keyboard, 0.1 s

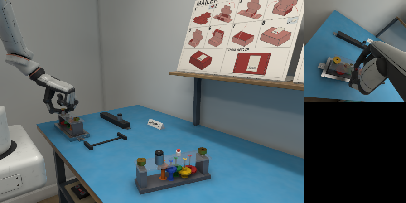R -399 279 955, 2 100 2, 92 -2 39, 2, tips 24 49 154, 26 80 157, 9 64 89, -14 61 80, -31 60 72. Base. Camera 361, 0 23 97, 100 1 0

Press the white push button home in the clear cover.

> f2 x2 thumb 1 0 1
